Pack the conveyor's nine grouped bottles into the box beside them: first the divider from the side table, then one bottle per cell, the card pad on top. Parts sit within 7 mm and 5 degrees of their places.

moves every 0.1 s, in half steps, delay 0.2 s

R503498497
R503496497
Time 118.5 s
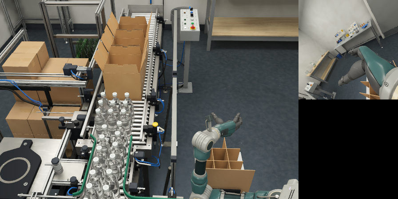C541 R583744494515519597599498485096t515488623i521606624m504606625r487607622l472604602e553818434

R503490497e502492501
R503482497e502484501
R503472497e502476501
R503464497e500468500
R500456497e500458500
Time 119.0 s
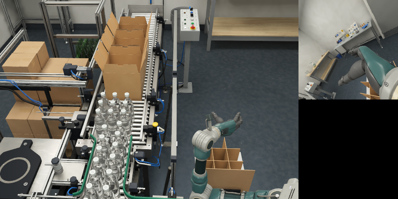C541 R583743494515519597599498485096t515488623i521606624m504606625r487607622l472604602e553816434

R500448497e499452502
R503444497e497448503
R503450497e499452502
R503456497e500458500
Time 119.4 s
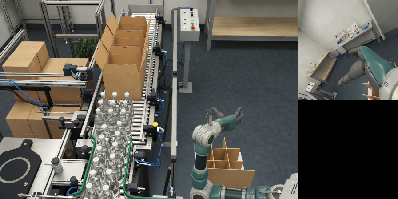C541 R583734494515519597599498485096t515488623i521606624m504606625r487607622l472604602e553808434

R503458497e502460501
R503458497e502462501
R503456497e502460501
R503458497e503460500
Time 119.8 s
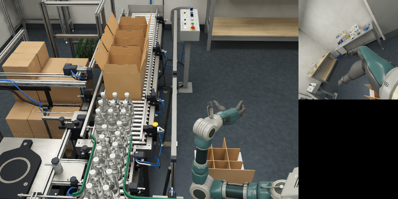C541 R583725494515519597599498485096t515488623i521606624m504606625r487607622l472604602e553798434

R503454497e503458500
R503450497e500452500
R501450496e500454500
R501452496e500454500
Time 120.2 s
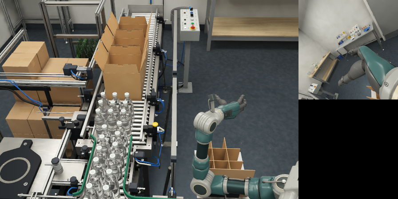C541 R583716494515519597599498485096t515488623i521606624m504606625r487607622l472604602e553790434

R503454497e502458501
R503452497e502456501
R503452497e502454501
R503450497e502454501
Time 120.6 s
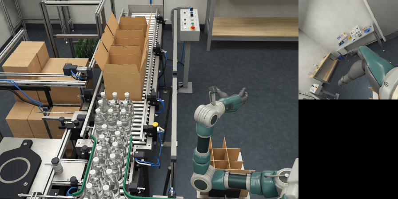C541 R583706494515519597599498485096t515488623i521606624m504606625r487607622l472604602e553780434

R503452497e502454501
R503452497e502456501
R503454497e502456501
R501452496e502454501
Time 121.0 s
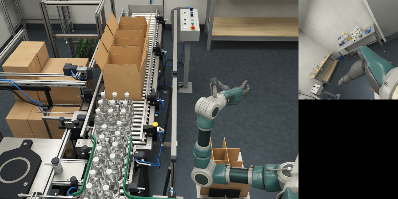C541 R583696494515519597599498485096t515488623i521606624m504606625r487607622l472604602e553770434

R501452496e502454501
R503452497e502454501
R503452497e502456501
R503452497e500454500
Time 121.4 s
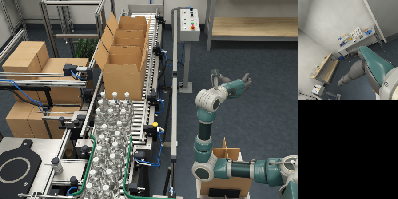C541 R583687494515519597599498485096t515488623i521606624m504606625r487607622l472604602e553761434

R503452497e500456500
R503456497e502460501
R503462497e504466501
R504472495e506474499
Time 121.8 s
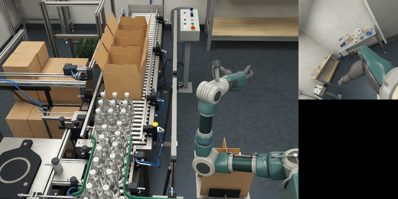C541 R583678494515519597599498485096t515488623i521606624m504606625r487607622l472604602e553751434

R504480495e503482500
R501488496
hold
hold
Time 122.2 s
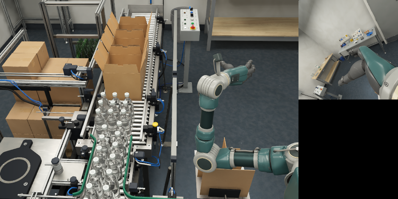C541 R583672494515519597599498485096t515488623i521606624m504606625r487607622l472604602e553746433

hold
hold
B499499501
B496496504
B493492508
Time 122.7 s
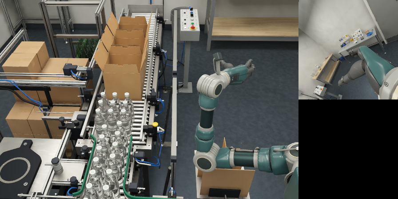C541 R583671494515519597599498485096t515488623i521606624m504606625r487607622l472604602e553745434

B489488513
B486484517
B482480521
B480476525
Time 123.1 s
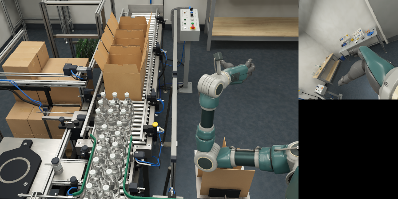C541 R583671495513519597599498487096t515488623i521606624m504606625r487607622l472604602e555745434

B476473528
B474469532
B470466535
B468462539
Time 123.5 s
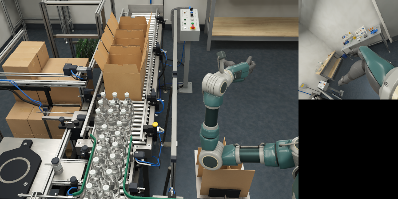C541 R584671499506519598600498494096t515488623i521606624m504606625r487607622l472604602e559745436

B465459542
B464456546
B461453549
B459451551
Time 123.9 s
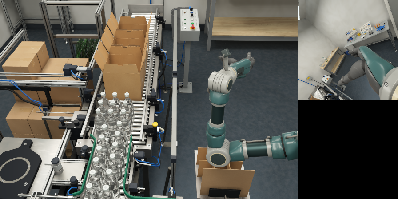C541 R585671505496519598600498505096t515488623i521606624m504606625r487607622l472604602e567745440

B457448553
B456446555
B454444557
B453442559
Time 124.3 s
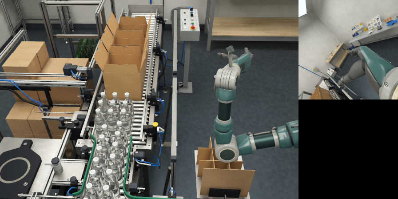C541 R584671513482519597598498519096t515488623i521606624m504606625r487607622l472604602e576745446

B451440561
B451439562
B450439563
B450438563
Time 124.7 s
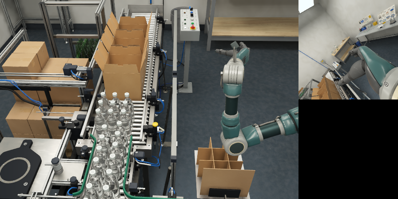C541 R583671523466519592594498535096t515488623i521606624m504606625r487607622l472604602e585745455

B449438564
B449437564
B449438563
B450438563
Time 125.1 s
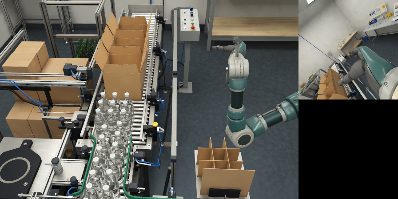C541 R579671532450519585586498551096t515488623i521606624m504606625r487607622l472604602e594745466

B450439562
B451439562
B452441560
B453442559
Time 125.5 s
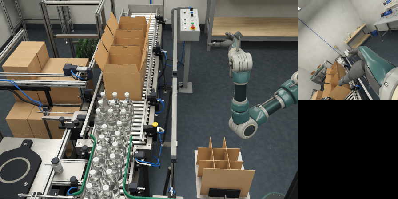C541 R574671541436519574576498566096t515488623i521606624m504606625r487607622l472604602e600745479

B454445557
B456446555
B458449552
B460451550
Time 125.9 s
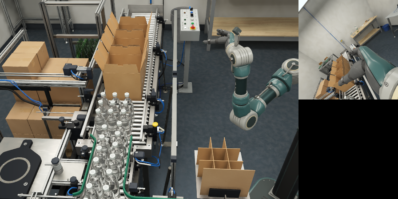C541 R568671547426519564565498576096t515488623i521606624m504606625r487607622l472604602e604745491

B461454548
B464457545
B466460542
B469463538
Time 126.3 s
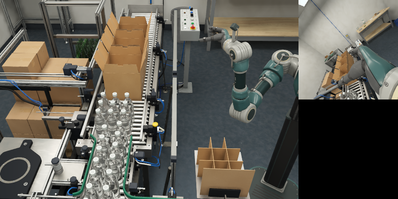C541 R561671553416519551552498586096t515488623i521606624m504606625r487607622l472604602e605745502

B471467535
B474470531
B477474527
B480477523
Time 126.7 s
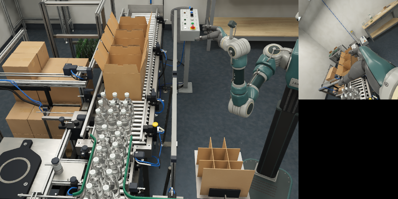C541 R556671557411519542542498591096t515488623i521606624m504606625r487607622l472604602e605745511

B484482520
B487485516
B490489512
B494493507
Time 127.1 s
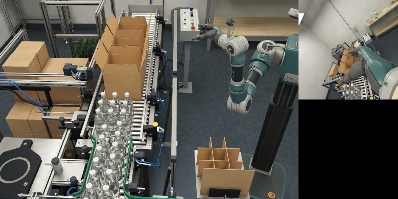C541 R552671559408519535536498593096t515488623i521606624m504606625r487607622l472604602e605745516

B497497503
hold
hold
hold
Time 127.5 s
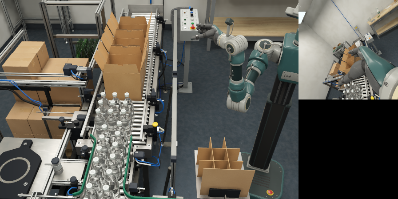C541 R551671560407519533533498594096t515488623i521606624m504606625r487607622l472604602e605745518

hold
hold
R504498501
R506496499503502503500
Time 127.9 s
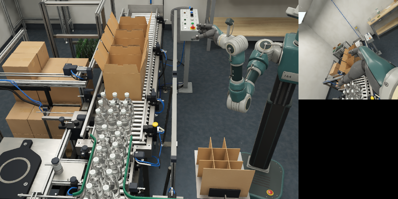C541 R551671559407519533533498594096t515488623i521606624m504606625r487607622l472604602e605745518

R507494498505504507500
R507492495508504509500
R508490494511506512500
R512488489513508516500
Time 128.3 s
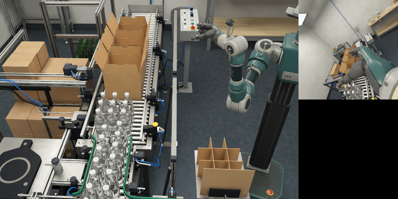C541 R551670559408516535535497594096t515488623i521606624m504606625r487607622l472604602e604746519

R513486485518508520500e479530532
R515484479522508523500e475536539
R516484471524508527500e474538544
R519486464527508530500e478540546
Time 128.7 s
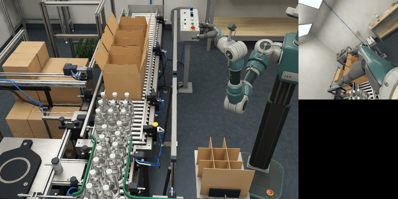C541 R552668557408504540540493592096t515488623i521606624m504606625r487607622l472604602e602750523

R522488454532506534500e477542553
R526492443538504536500e475544562
R527498432541502539500e474544569
R529508420544498541500e473542577
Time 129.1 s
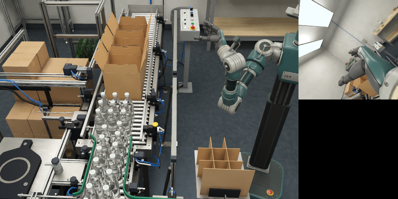C541 R556664550413477543547484587096t515488623i521606624m504606625r487607622l472604602e597758532

R531522409550494543500
R536538400555488543500
R539558390561482542500
R541582384565476540500
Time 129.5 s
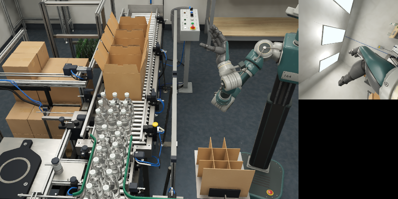C541 R561664533424442530553472580096t515488623i521606624m504606625r487607622l472604602e592767547

R544608381569472539500
R547638383576462537500
R550662391580448532500
R550660411576434521500
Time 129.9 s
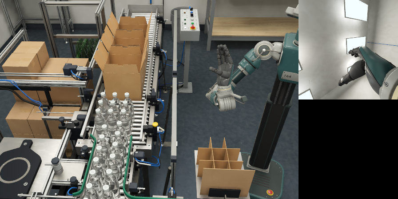C541 R569679508443419488552453571096t515488623i521606624m504606625r487607622l472604602e588773567

R543634435565426506500
R537604455553422492500e467462553
R530584470545422483500e470460540
R525572479542424475500e472460534
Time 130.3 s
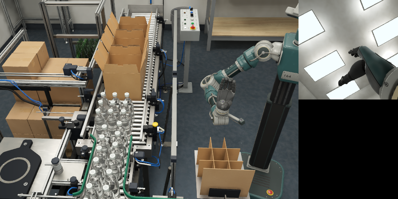C541 R579710486474433430533426558096t515488623i521606624m504606625r487607622l472604602e583771586

R523566485542426467500e476460529
R521564487545428462500e476460527
R523566485548430457500e477458522
R528568479557432453500e479460516
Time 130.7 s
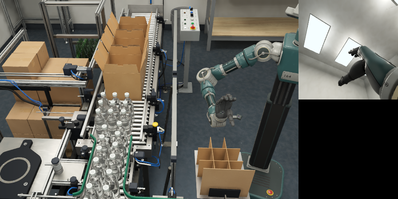C541 R586728480510460409492409540096t515488623i521606624m504606625r487607622l472604602e578763593

R535570470563436451500
R543572463573440449500
R547574461579448448500
R545576467582458451500
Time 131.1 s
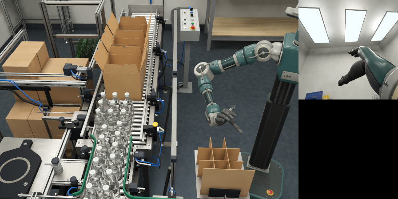C541 R592743475545486412454412491096t515488623i521606624m504606625r487607622l472604602e574756597

R542580477583468452500
R534584490583478452500
R528588500585488453500e488472498
R521588512585498456500e490474500
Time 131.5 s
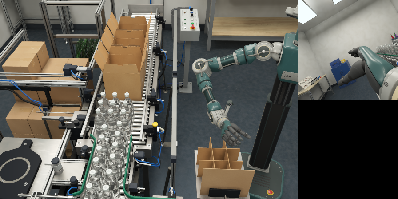C541 R601760469570509430440454434096t515488623i521606624m504606625r487607622l472604602e570749596

R517586524584506460500e490472500
R513578531579510469500
R507570532571514483500e492478491
R509556530563512495500e493482486
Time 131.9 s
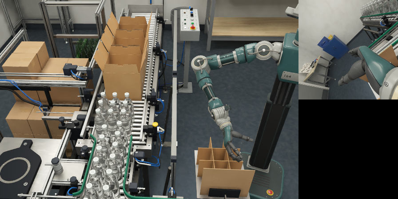C541 R606778471579522442438519423096t515488623i521606624m504606625r487607622l472604602e568744595

R506544528553508508500e494486482
R504532527547504515500
R498524527543504520500
R493514528539504525500
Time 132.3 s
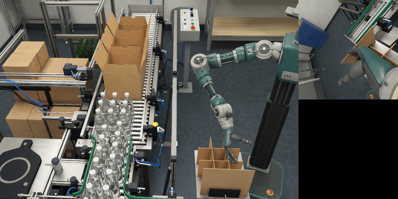C541 R606791477575542449434553446096t515488623i521606624m504606625r487607622l472604602e567740593

R487508528537504525500
R482502529534506525500
R479498529531508525500
R477492531530508527500
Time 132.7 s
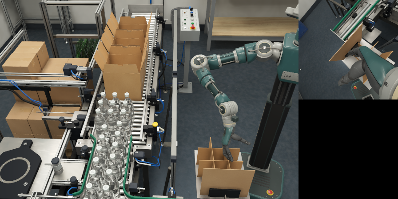C541 R604796482567563460426555462096t515488623i521606624m504606625r487607622l472604602e566739589

R476490529528510526500
R474486528524510525500
R474482528522510523500
R477478528521510522500
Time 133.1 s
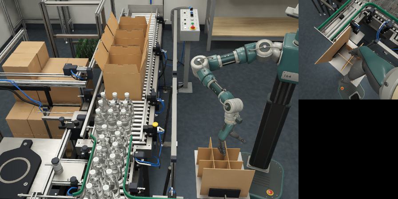C541 R599796489552580472415548478096t515488623i521606624m504606625r487607622l472604602e566738585

R477476525518510522500
R478476523516510521500
R481476523515510520500
R484476520512510517500
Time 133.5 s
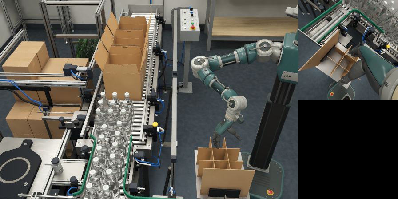C541 R592792495535592482406534493096t515488623i521606624m504606625r487607622l472604602e566737582

R485478519510510516500
R488480518510508513500
R490482515508506512500
R493484512507506511500
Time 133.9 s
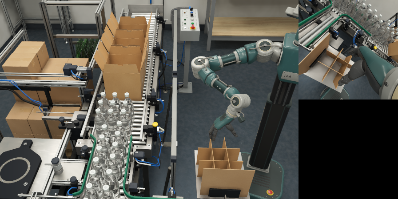C541 R587788500522597489403523503096t515488623i521606624m504606625r487607622l472604602e566736579

R495486509505504507500
R498490506503502505500
R499494504502502504500
hold
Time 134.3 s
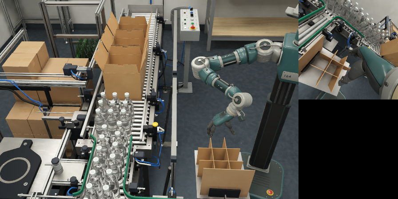C541 R585785502515599492402516508096t515488623i521606624m504606625r487607622l472604602e566735578

R503498503
hold
hold
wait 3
R504498501
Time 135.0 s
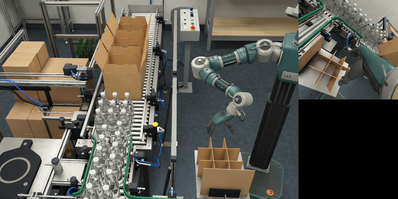C541 R584784503513599493401514509096t515488623i521606624m504606625r487607622l472604602e566735578

R506498502
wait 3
R502514501
R503532503
R503556503
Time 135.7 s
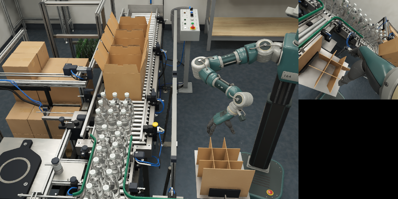C541 R584784503513599493401514509096t515488623i521606624m504606625r487607622l472604602e566735578

R504572501e504516501
R503582503
R503584503
R503584503
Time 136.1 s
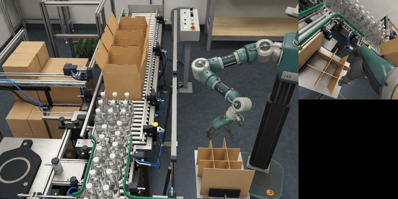C541 R584794503513599494401514509096t515488623i521606624m504606625r487607622l472604602e566738578

R504578501
R503564503
R503546503
R502522501
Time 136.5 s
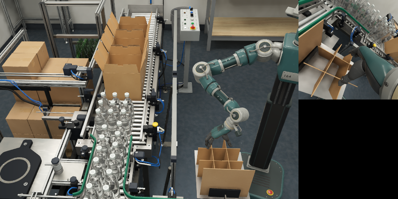C541 R584811503513599494401514509096t515488623i521606624m504606625r487607622l472604602e568744577

hold
hold
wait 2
R510500488500498500500
R517502473
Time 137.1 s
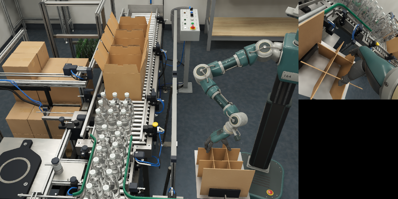C541 R584817503513599493401514509096t515488623i521606624m504606625r487607622l472604602e569746577

R519516467500496500500
R514530473t500501500r500499500l500499500
R509542489t500505502i500497501m500498500e510514482
R504544498t500502501i500498501r500498500l500499501
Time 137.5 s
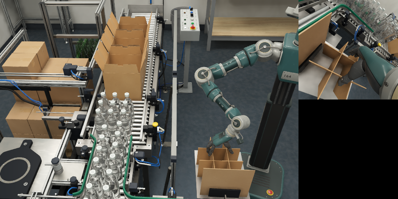C541 R586818499514599494401514507096t515488623i521606624m504606625r487607622l472604602e571749573

R502538501m500497500r500498500
R503530503
Rm500499500
R504504501
